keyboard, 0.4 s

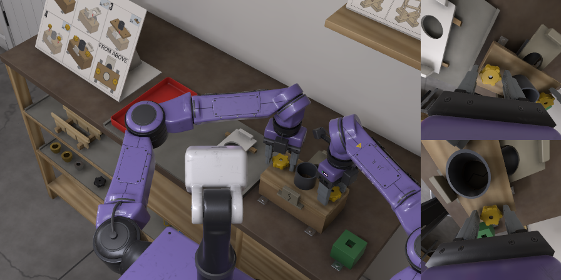R 308 1098 852, 0 100 0, 78 0 62, 54. L 191 1099 953, 0 100 0, 93 0 -38, 54. Base. Camera 1199, 1 73 68, 100 -1 0

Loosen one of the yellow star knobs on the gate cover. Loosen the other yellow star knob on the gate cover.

R> e48 L> e48
